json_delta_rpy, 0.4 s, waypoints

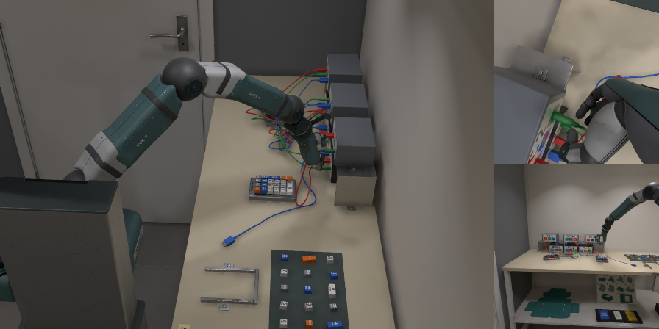R 489 -567 134, 74 -45 -49, -55 1 -84, 12, tips 18 28 106, 17 66 108, 6 44 76. Base. Camera -987 -426 1184, 80 5 -60, 6 -100 0

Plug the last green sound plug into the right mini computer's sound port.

{"arm": {"position": {"x": -2.9, "y": -1.3, "z": -1.1}, "rotation": {"roll": 0.0, "pitch": 0.1, "yaw": -0.1}, "grip": 0.03, "thumb": {"thumb_x": 0.0, "thumb_y": 4.3, "thumb_z": -0.1}, "index": {"index_x": 0.8, "index_y": -8.5, "index_z": 0.1}, "middle": {"middle_x": -0.1, "middle_y": -1.0, "middle_z": -1.5}}, "base": {"forward": -0.1, "left": 0.0, "turn_left": 0.0}}
